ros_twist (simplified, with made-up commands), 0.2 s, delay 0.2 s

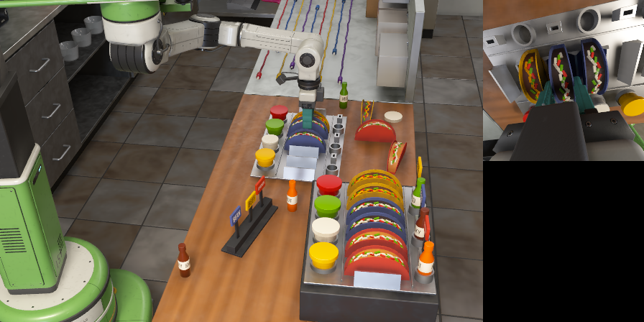R 791 211 899, 0 0 -100, -22 -98 0, 37. Base. Camera 595 -1459 1917, -1 82 -57, 100 -2 -4

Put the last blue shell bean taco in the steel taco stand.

twist: {linear: {x: 0.002, y: 0.005, z: -0.025}, angular: {x: 0.00, y: 0.00, z: 0.00}}
gripper: {position: 0.037}
cmd_vel: {linear: {x: 0.000, y: 0.000}, angular: {z: 0.00}}
